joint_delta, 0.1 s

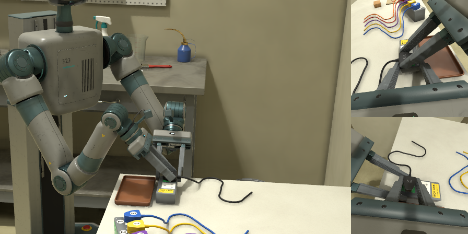R joints 28 -6 -7 120 18 -106 163, 650 -54 857, 57 43 -71, 61 -79 1, 39. L joints 32 11 -32 115 -142 80 -2, 632 -47 839, 48 -64 -61, -80 -61 1, 60. Torso joints 619. Camera 1743 -1319 1609, -62 72 -32, 75 66 3

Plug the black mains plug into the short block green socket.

R501501501500501498500490 L499500497498497501499489
